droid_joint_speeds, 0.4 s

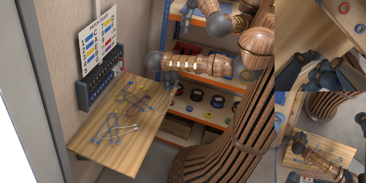R joints -73 103 58 137 -131 -112 -138, 355 -167 592, -19 15 -97, 43 90 5, 195, tips 0 -110 179, 109 0 179, 0 109 179, -109 0 179. L joints -6 75 -115 89 -107 64 8, 468 -215 47, 0 -2 -100, -7 -100 2, 0, tips 0 -21 146, 14 1 182, 0 24 105, -14 2 182. Torso joints 491. Base. Camera 266 1226 1254, 22 -72 -66, -94 -34 5

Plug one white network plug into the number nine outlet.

[0.00, 0.00, 0.00, 0.00, 0.00, 0.00, 0.00, 0.00, 0.000, 0.000, 0.000, 0.000, 0.000, 0.000, 0.000, 0.000, 0.000, 0.000, 0.000, 0.000, 0.13, 0.06, 0.02, 0.08, 0.04, 0.05, -0.18, 1.00, 0.000, 0.000, 0.000, 0.000, 0.000, 0.000, 0.000, 0.000, 0.000, 0.000, 0.000, 0.000, 0.001, 0.000, 0.000, 0.000]
